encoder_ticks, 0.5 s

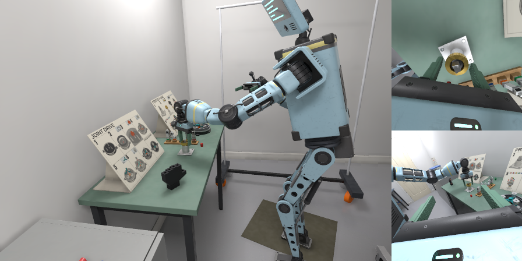R joints 25 24 -2 124 -83 69 -40, 405 -115 1096, 23 97 -7, 97 -23 -7, 110. L joints 65 28 -34 60 42 -98 -94, 584 353 869, 0 1 -100, 96 -27 -1, 64. Torso joints 487. Base. Camera -137 1327 1354, 52 -79 -33, -85 -53 -7
2334,2318,2025,3455,1099,2830,1590,110,2793,2362,1664,2730,2530,931,973,64,487,0,0,2048

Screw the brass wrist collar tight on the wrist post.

2334,2318,2025,3455,1099,2830,1590,110,2762,2310,1783,2731,2415,891,1611,64,487,0,0,2048
